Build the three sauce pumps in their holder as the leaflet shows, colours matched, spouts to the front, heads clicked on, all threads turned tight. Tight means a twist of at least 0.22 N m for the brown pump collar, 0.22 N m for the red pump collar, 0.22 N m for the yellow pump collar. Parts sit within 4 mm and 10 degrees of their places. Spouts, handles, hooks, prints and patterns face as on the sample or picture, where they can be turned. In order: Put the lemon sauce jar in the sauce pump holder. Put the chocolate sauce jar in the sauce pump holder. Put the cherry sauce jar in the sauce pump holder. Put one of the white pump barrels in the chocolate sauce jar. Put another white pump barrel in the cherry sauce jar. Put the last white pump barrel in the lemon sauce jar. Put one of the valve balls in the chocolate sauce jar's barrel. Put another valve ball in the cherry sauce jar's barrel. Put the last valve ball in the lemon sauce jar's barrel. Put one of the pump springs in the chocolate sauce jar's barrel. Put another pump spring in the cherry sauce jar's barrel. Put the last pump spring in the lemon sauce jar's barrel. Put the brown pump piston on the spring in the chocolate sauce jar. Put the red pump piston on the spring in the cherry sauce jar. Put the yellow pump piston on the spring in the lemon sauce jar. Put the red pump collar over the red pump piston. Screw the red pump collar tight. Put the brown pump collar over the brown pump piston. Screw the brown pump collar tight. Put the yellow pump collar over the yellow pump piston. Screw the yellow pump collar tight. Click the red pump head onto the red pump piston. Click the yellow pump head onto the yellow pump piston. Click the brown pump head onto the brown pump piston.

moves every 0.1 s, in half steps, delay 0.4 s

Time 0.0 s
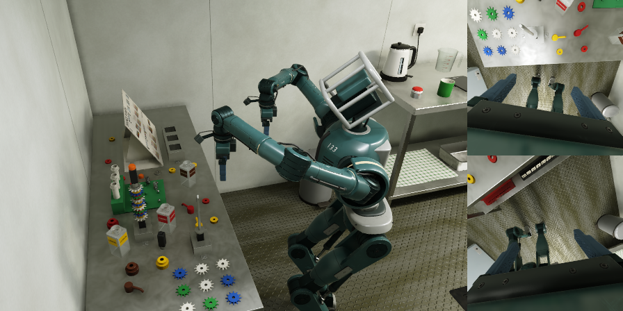C533 R534717626500600500502500600110e574675688 L491706540500600500502500600110e543663487

hold
B502500496
B508502485
B517503470
B526505455
B533505443
B538506433
B542506427
B543507424
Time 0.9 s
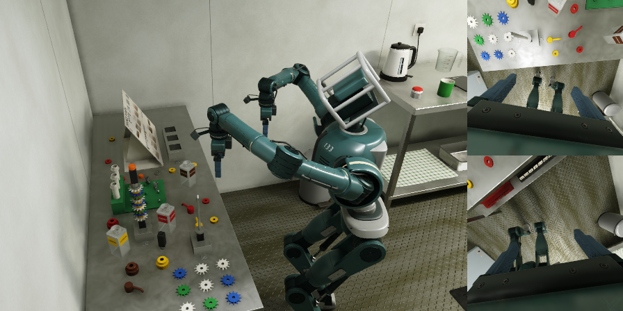C533 R533717630500600500508500600110e575675689 L485706546500600500508500600110e537663489

B543506424
B540506429
B536505437
B530505446
B523504459
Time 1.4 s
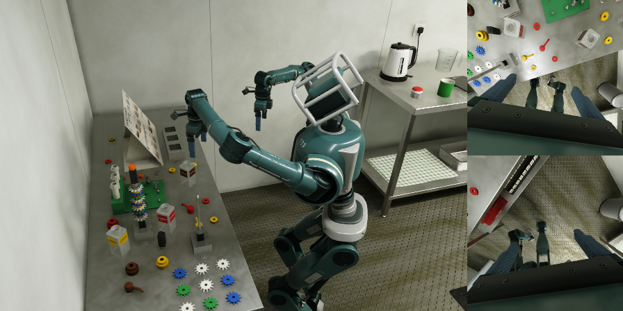C533 R531717648500600500532500595110e586675695 L463706579500600500533500595110e501663510

B514503474
B506501489
hold
hold
hold
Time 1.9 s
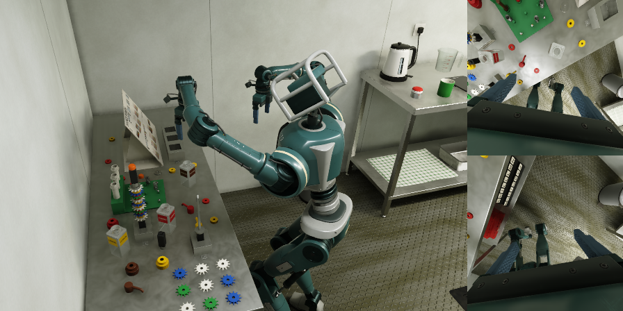C533 R532717662500600500550501586110e597675697 L453706608500600500551500586110e474663535

hold
L498498488500492500464
L498496476499484498500
L494494458499474496500
L493494444499464496500
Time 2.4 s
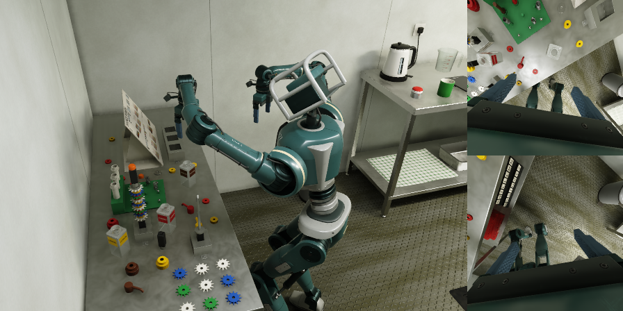C533 R533717663500600500551500586110e598675697 L453706610500600500551500586110e472663538

L491492425498450494500
L491492409498440491500
L491496397500436490500e507500404
L489500388500434490500e513504395
L489502388500432490500
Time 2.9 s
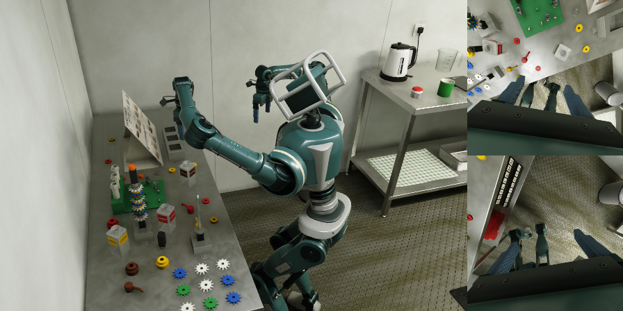C533 R533717663500600500551500586110e598675697 L451705600502600499531500595074e471662530

L488506386501432492500
L485512389502434490500
L483514390504434492500
L478518394504434492500e532540410
L474520392505434493500
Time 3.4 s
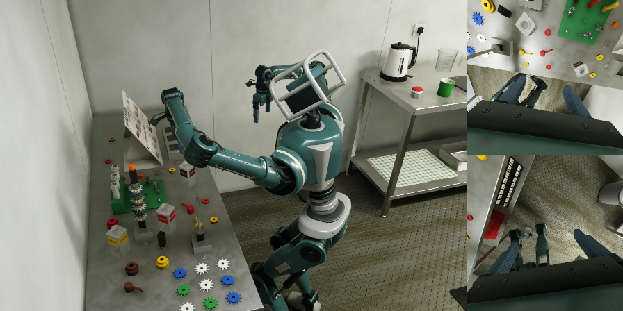C533 R533717663500600500551500586110e598675697 L449704572510599503473500596074e473663506

L468524394503432495500
L463528397503430495500
L454534401503428497500
L447538406504428499500
L441542414503426500500
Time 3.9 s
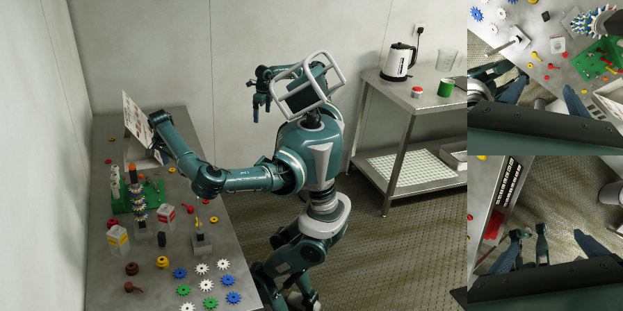C533 R533717663500600500551500586110e598675697 L444709544511598515423499564074e481674481

L433546420502424499500
L423554434500422500500
L416558444501422502500
L409564458501422502500
L409568473500424503500
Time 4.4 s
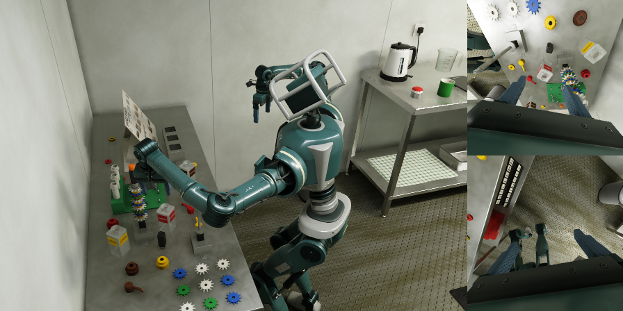C533 R533717663500600500551500586110e598675697 L428719517499597523400500496074e489690466

L413568491500430503500
L417564503500436503500
L429556508500446503500e460500543
L443548512501458504500
L460536511501472504500
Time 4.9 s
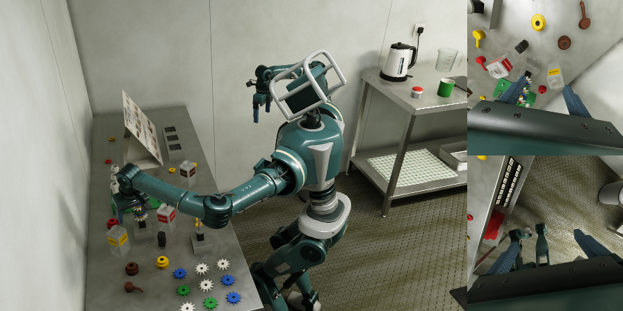C533 R533717663500600500551500586110e598675697 L406736508484597518425500434074e485691470

L473522511500482503500
L487510506501490502500
L495502504
hold
hold
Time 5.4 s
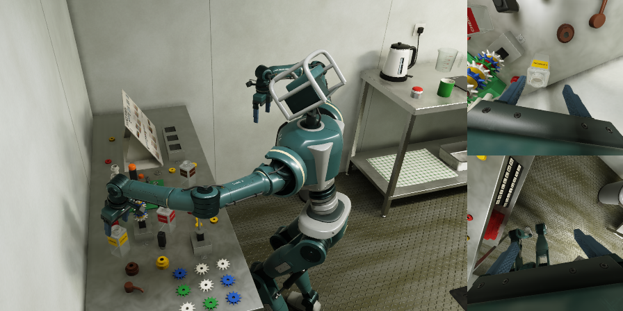C533 R533717663500600500551500586110e598675697 L393747510477597512453500412074e477691479

hold
L500500500
hold
hold
L501512514
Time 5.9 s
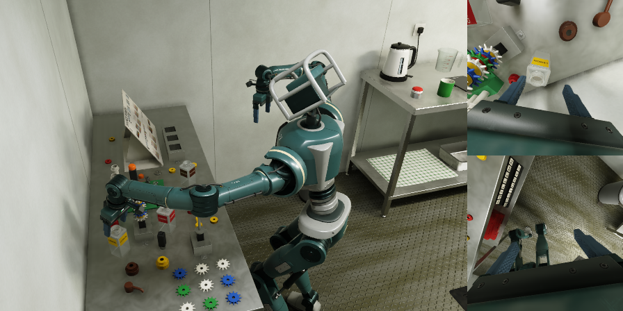C533 R533717663500600500551500586110e598675697 L392748510477596512454500411074e477691479

L500524526499498498500
L496540527
L492548519500498500500
L489554512
L488550507
L491538505
L494526502
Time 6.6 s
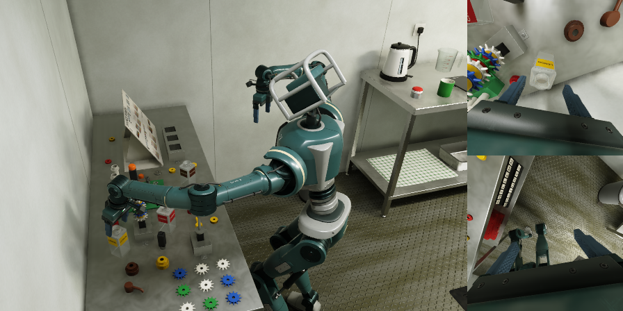C533 R533717663500600500551500586110e598675697 L392752514477597511455500411074e475691481

L496512501
hold
hold
L502500499500500500476
hold
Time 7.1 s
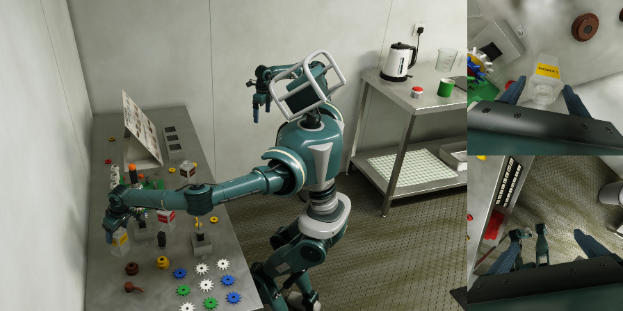C533 R533717663500600500551500586110e598675697 L390763516477597512455500411074e472695485

L500500500
hold
hold
hold
L500496500500500500492
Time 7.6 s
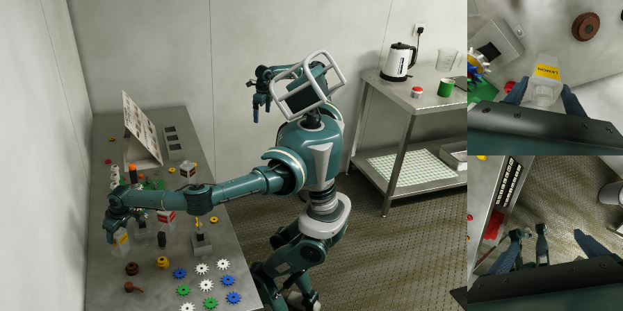C533 R533717663500600500551500586110e598675697 L390764516477597512455500411060e472695485

L502476499
L506452498
L527430489
L552422478
L577426471500502500500
L591434473
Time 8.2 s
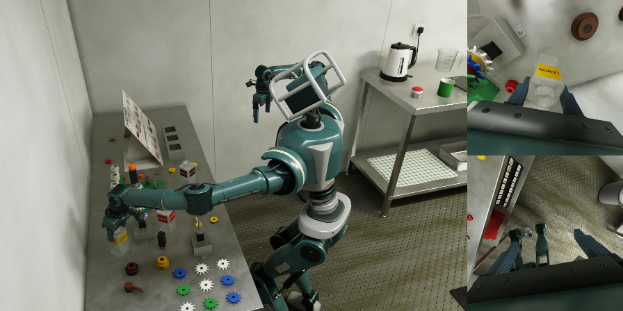C533 R532717663500600500551500586110e598675697 L390761516477597512455500411055e472695485

L595438487
L596436507500502497500
L589438536500504497500
L579440560
L567446582
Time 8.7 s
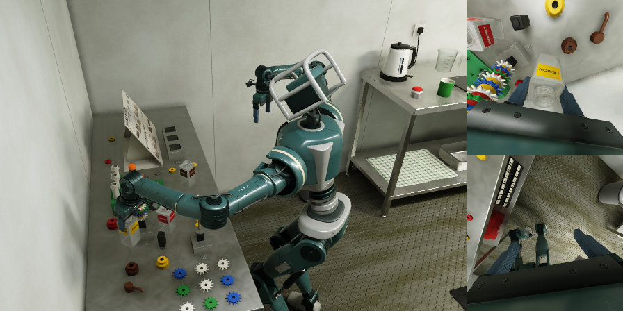C533 R533717663500600500551500586110e598675697 L406742510476596512454499411055e484694470

L554454595e478462523
L542460605e468450534
L531466609500502500500
L523474615
L516478618
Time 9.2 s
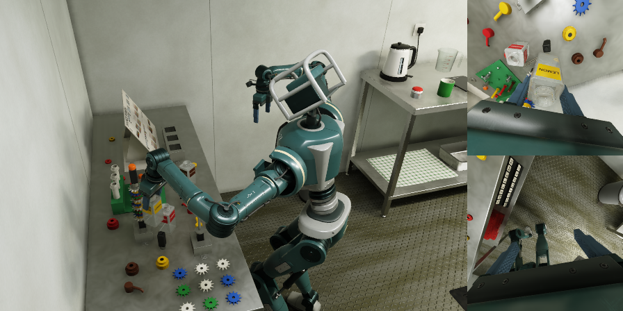C533 R533717663500600500551500586110e598675697 L427727523477597512453500412055e491696464

L510482618
L505486617e460450584
L500488618e465450593
L495492617e468458600
L490494618501498502500e470468606
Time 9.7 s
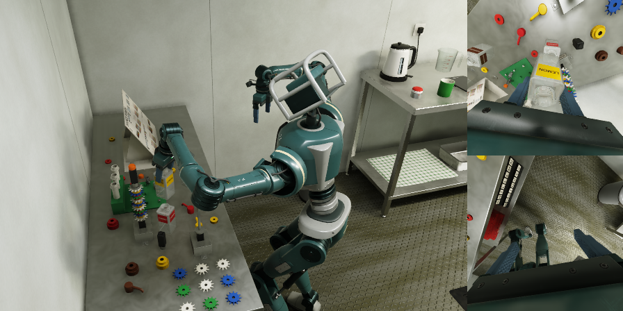C533 R533717663500600500551500586110e598675697 L433720553477597512452499412055e480682477

L486496617e476478607
L482498615501498502500e483484612
L477498614
L473496612501498502500
L472496608
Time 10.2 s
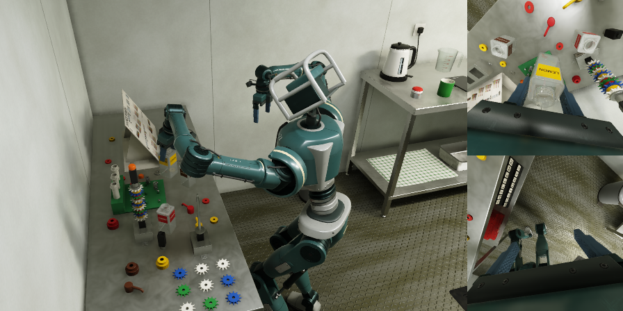C533 R532717663500600500551500586110e598675697 L432718583477597512453499412055e470671503

L475498584501498502500
L480498558
L487496528501498502500
L495498509
L499498498500500500500
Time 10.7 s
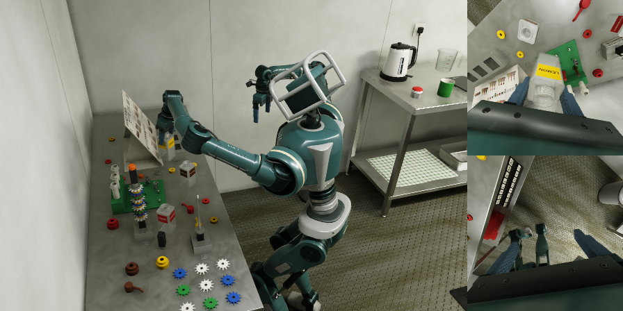C533 R533717663500600500551500586110e598675697 L426717612477597511454500411055e468669534

hold
L500500500
L500498500
R500490500e500490500 L500490500e500488500
R500474500e500474500 L500474500e502472499
R500458500e500460500 L500458500e500458500
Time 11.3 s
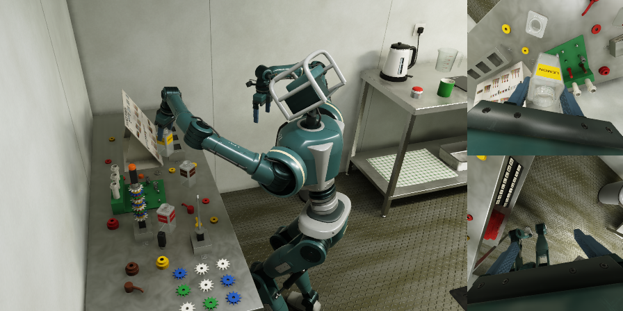C533 R533717663500600500551500586110e598675697 L424717618477597512455500411055e469671543

R500450500e500454500 L500448500e501452502
R500444500e499450498 L500444500e501450502
R500448500e500452500 L502450499e501452502
R500458500e500456500 L502458499e500456500
R500472500e501462502 L500470500e497462497
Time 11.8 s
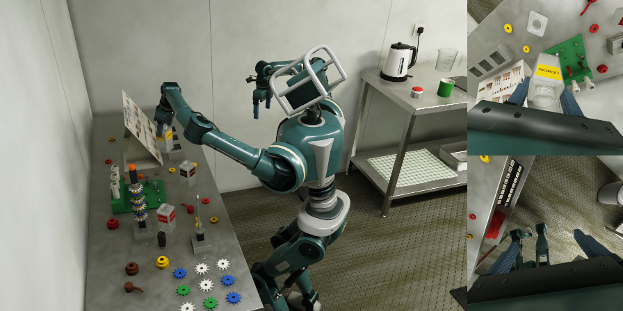C533 R532710663500600500551500586110e598671697 L424711618477597512455500411055e469666543

hold
hold
hold
R500496500
hold
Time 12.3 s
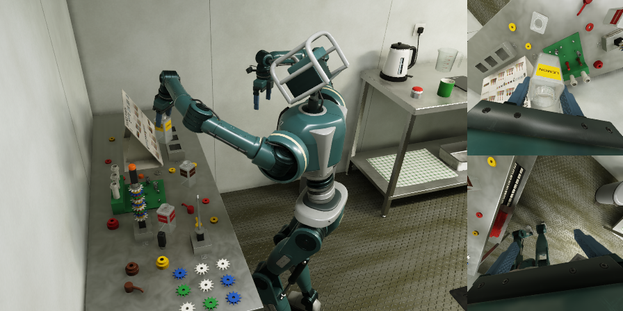C533 R532699663500600500551500586110e598659697 L424700618477597512455500411055e469654543

hold
B503497500
B508493500
B514488501
B519483501
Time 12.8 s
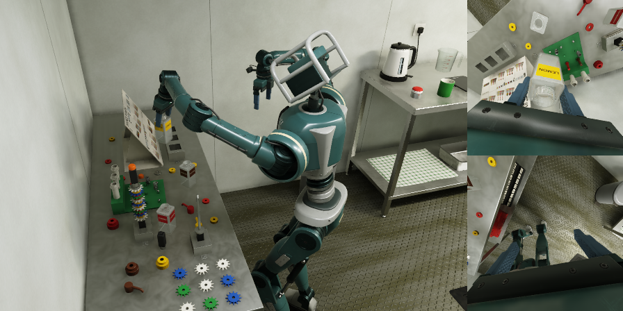C533 R533699663500600500551500586110e598658697 L424700618477597512455500411055e469654543

B524479501
B529475501
B534471501
B537468501
B540465502
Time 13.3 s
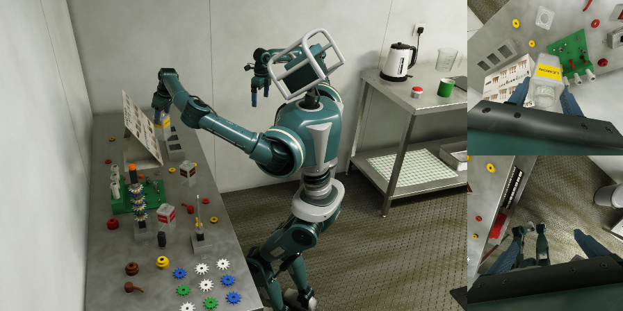C533 R530699670500600500551500586110e596658704 L422700625477597512455500411055e467654549

B543463502
B544462502
B545462501
B545461501
B545461502
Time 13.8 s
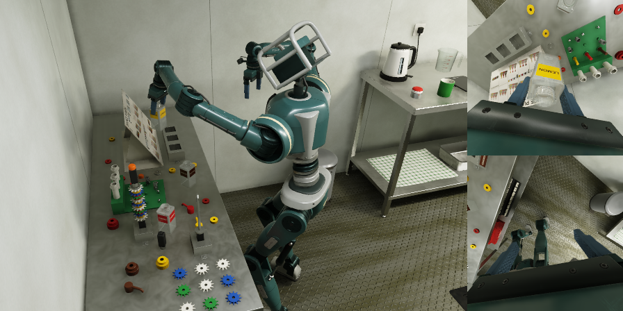C533 R521699693500600500551500586110e588658726 L414700648477597511456500410055e459654571

B544462502
B543464502
B540466501
B536468501
B532471501
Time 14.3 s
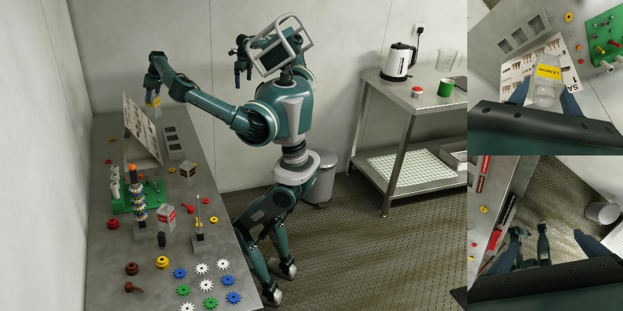C533 R509699725500600500550500587110e574658761 L402700679477597511456500410055e447654605

B529475501
B525479501
B519484501
B514488501
B508493500
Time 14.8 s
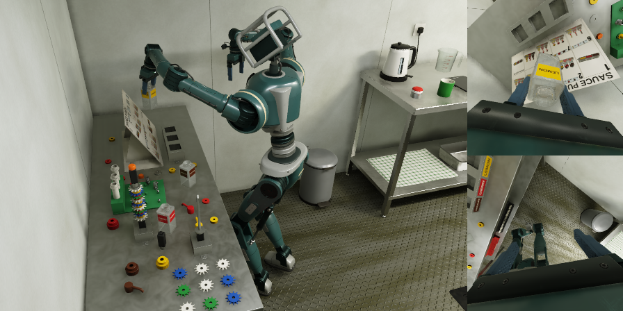C533 R502699747500600500550500587110e567658780 L394700700477597511457500410055e441654624

hold
hold
hold
hold
hold
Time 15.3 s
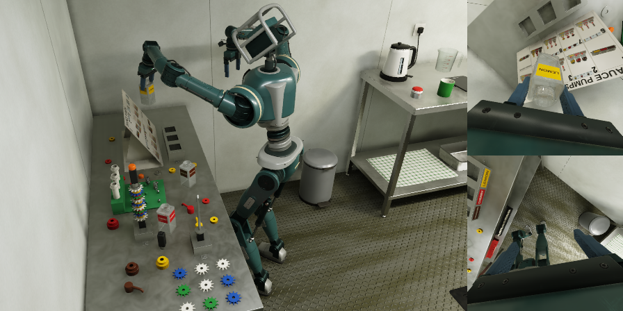C533 R498699756500600500550501587110e563658792 L390700709477597511457500410055e436654635

hold
hold
L509506505500494500500
L523516512500486500500
L539528523500476500500
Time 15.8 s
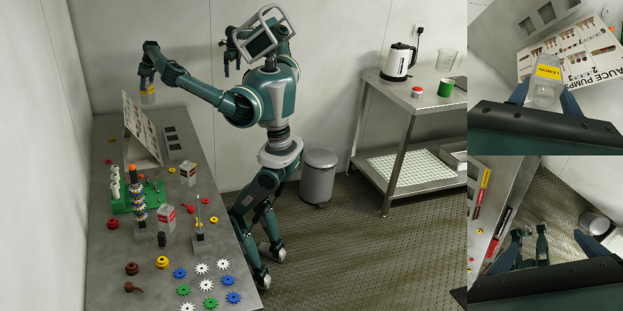C533 R498699756500600500550500587110e563658792 L391700709477597511457500410055e436654635

L552536530500466500500
L567546536500458500500
L579554544500452500500
L582558544500448500500
L582556544502448499500
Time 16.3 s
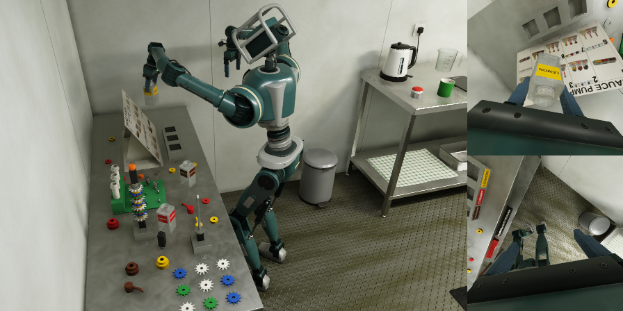C533 R498699756500600500550500587110e563658792 L398705713475597507472500404055e437653638

L570548536502454499500
L557542529502464499500
L538538521500476500500
L520532512500486500500
L508520504
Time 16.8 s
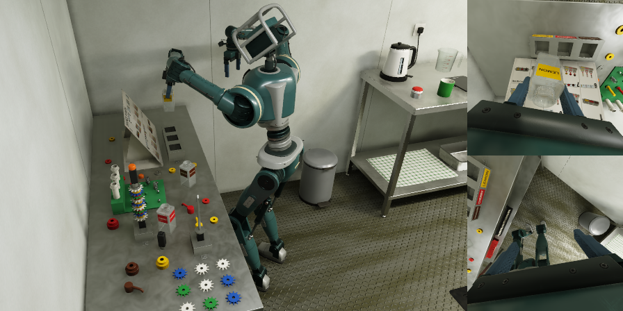C533 R498699756500600500550500587110e563658792 L416718723474597497511500401055e441654649

hold
L500500500
hold
hold
hold
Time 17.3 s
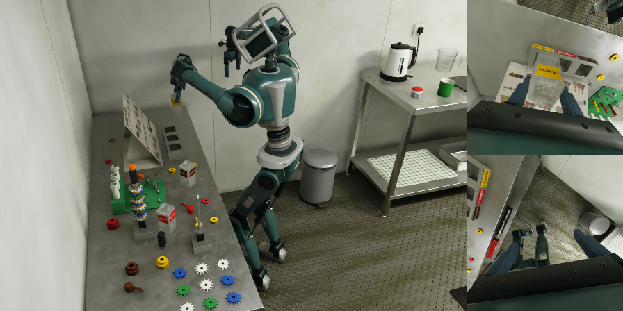C533 R498699756500600500550500587110e563658792 L423726726475597493527500404055e443658656

hold
L490514500
L481532502
L470552504
L463562505
L458568503500502500500
L461568503
L471558503
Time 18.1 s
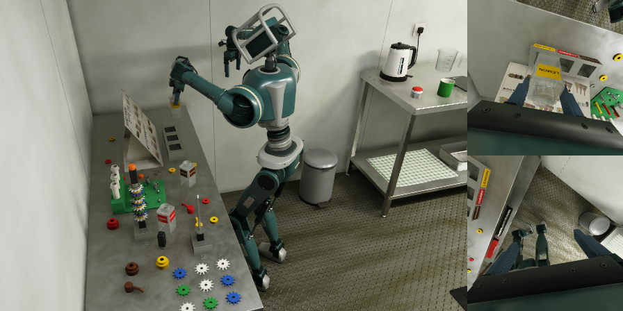C533 R498699756500600500550500587110e563658792 L421730727475597493527500404055e443660657

L483544501
L493530501
L497518500
L500516500
L500516500
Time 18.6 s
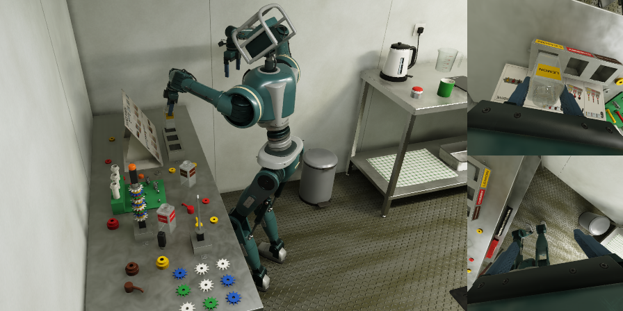C533 R498699756500600500550500587110e563658792 L412747728476597493526500403055e442672660

L500510500
L500504500
hold
hold
L500516500
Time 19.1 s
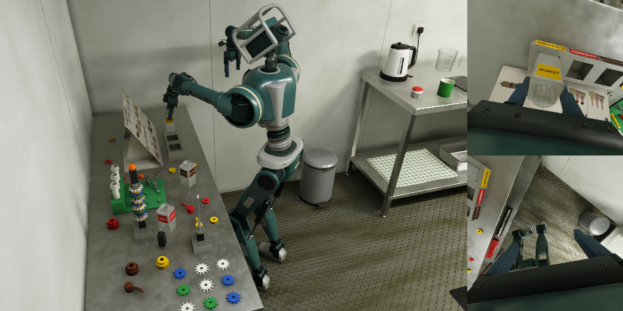C533 R498699756500600500550500587110e563658792 L411752728475597494526500403055e441676661

L500532500
L500544500
L500544500
L500536500
L500520500
L500508500
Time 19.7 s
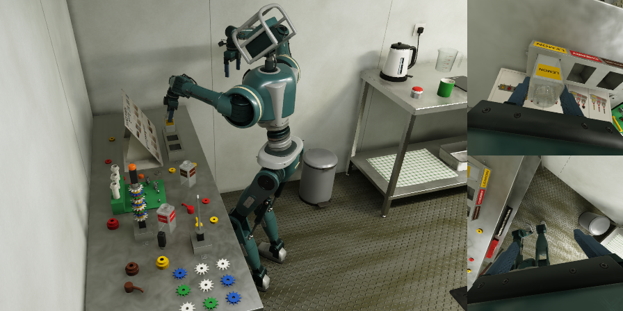C533 R498699756500600500550500587110e563658792 L411756728475597494526500403055e442678662

hold
L500500500
hold
L500500500500500500514
hold
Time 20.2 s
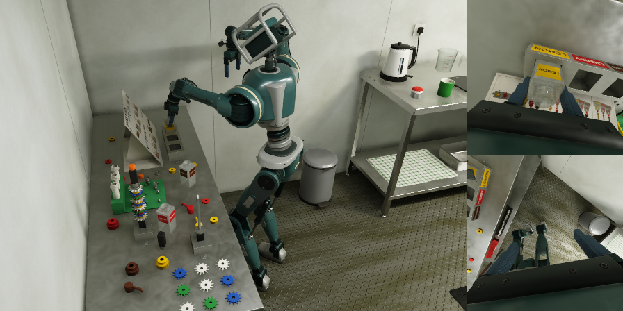C533 R498699756500600500550500587110e563658792 L411763728475597494526500403055e442683663

hold
hold
L500496500
L500478500
L502454499
L504434492500502500500e493448482
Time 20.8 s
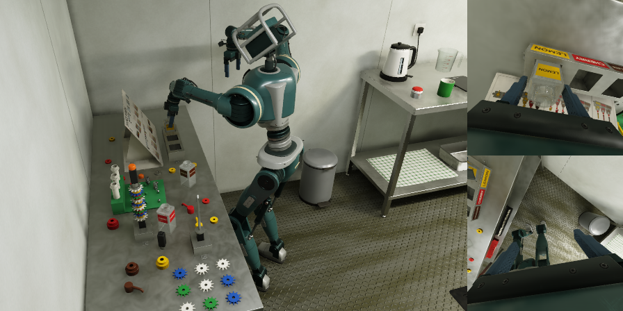C533 R498699756500600500550500587110e563658792 L411763728475597494526500403069e442683663

L506426479500506500504
L515448452500510497500
L525476426501516494500
L530496404501522492500
L535500394501524492500
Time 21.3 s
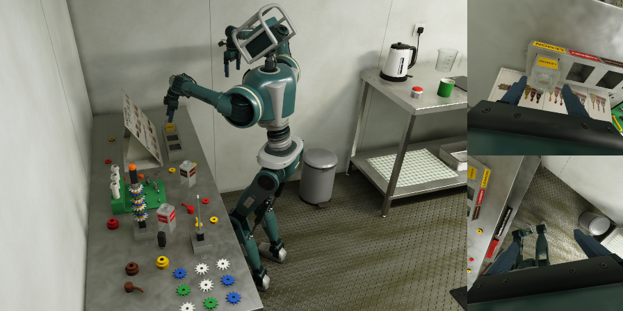C533 R498699756500600500550500587110e563658792 L412751726475597494524500403073e441673659

L538502392500524490500
L538504392498524491500
L536504389498526491500
L537504390498526491500e500486392
L537504387498524491500e504504381
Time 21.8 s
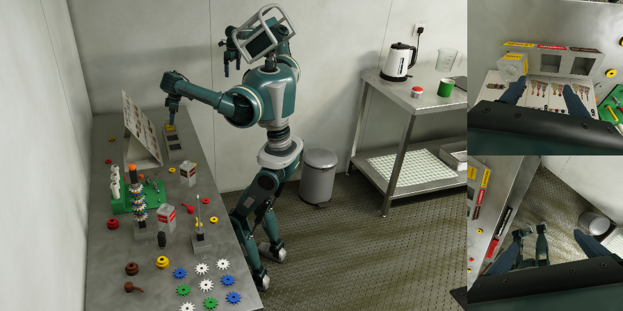C533 R498699756500600500550500587110e563658792 L419748705479598499508501400073e434664639

L537502390498524491500e510520379
L537504390498524491500e518538372
L536504389498524491500e531542372
L537504390497524493500e541552376
L536502389495526491500e556552375
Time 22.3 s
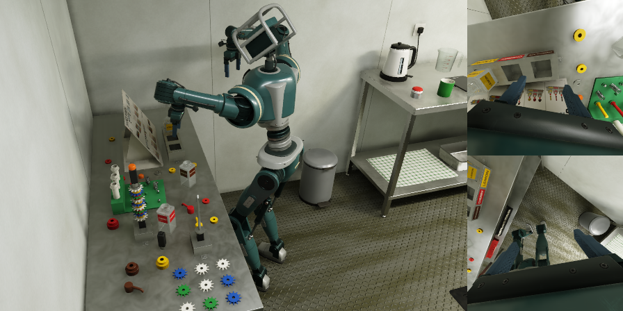C533 R498699756500600500550501587110e563658792 L429748674487599503484501401073e433663603

L536502389495524491500e571552378
L537502390497524493500e586556387
L535502394495524494500e596554399
L533502401495522494500
L526502425496516495500
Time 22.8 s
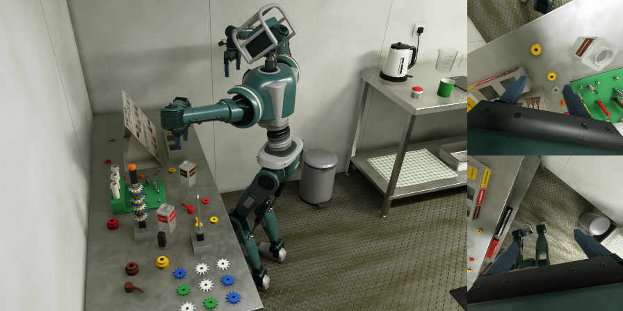C533 R498699756500600500550500587110e563658792 L439749645495600503462501407073e446675570

L517502448497510497500
L507502474497506497500
hold
hold
hold
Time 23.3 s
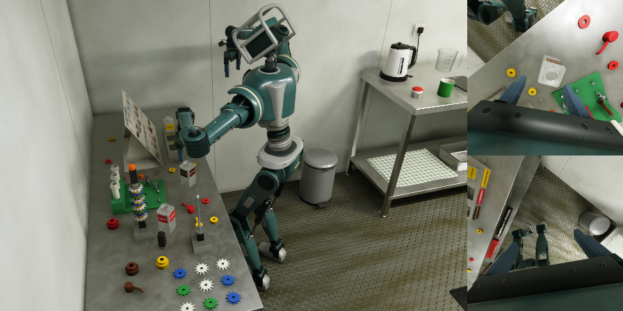C533 R498699756500600500550500587110e563658792 L446749624499600501448500415073e466686552

hold
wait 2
L496514498500502500500
L492530496500504500500
L492544496500504500500
L495550497
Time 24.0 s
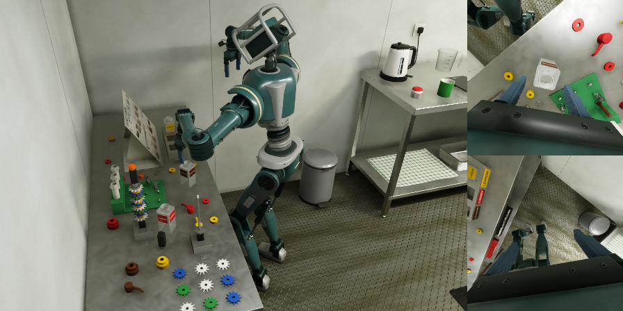C533 R498699756500600500550500587110e563658792 L447749622500600500446500416073e469688550

L499550498
L500546500
L500536500
L500524500
L500512500
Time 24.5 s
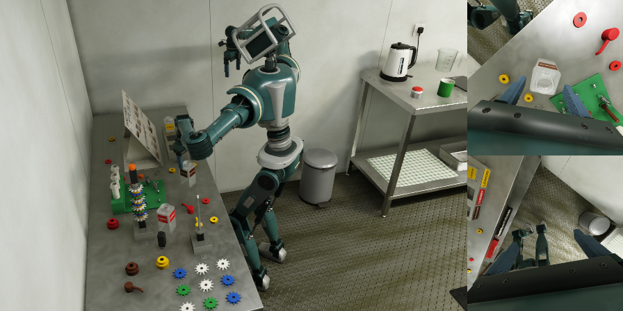C533 R498699756500600500550500587110e563658792 L445757621500600500444500417073e468687551

hold
hold
L500498500500500500476
hold
L500500500
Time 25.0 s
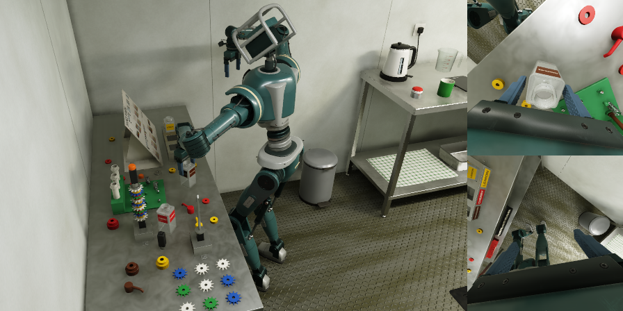C533 R498699756500600500550500587110e563658792 L445765621500600500444500417073e465687552

hold
hold
hold
L500496500500500500492
L500478500
